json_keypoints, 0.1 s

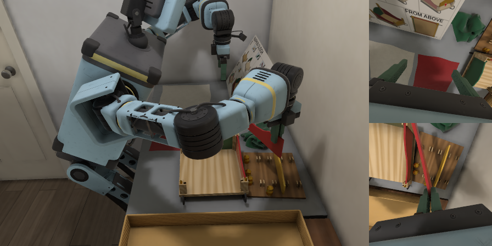R 562 -275 962, 0 -1 -100, 91 41 -1, 5. L 437 130 1010, -1 1 -100, -1 -100 -1, 110. Base. Camera 318 -961 1527, -4 81 -58, 100 0 -7
{"right": {"points": [562.8, -273.9, 1081.7, 550.7, -279.9, 961.8, 573.9, -269.6, 961.7]}, "left": {"points": [438.0, 128.9, 1130.3, 436.6, 64.6, 1009.9, 437.8, 194.6, 1010.6]}, "base": [0.0, 0.0, 0.000]}

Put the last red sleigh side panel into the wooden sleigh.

{"right": {"points": [548.8, -265.6, 1082.8, 539.8, -272.0, 962.8, 556.9, -260.7, 962.7]}, "left": {"points": [438.0, 128.9, 1130.3, 436.6, 64.6, 1009.9, 437.8, 194.6, 1010.7]}}
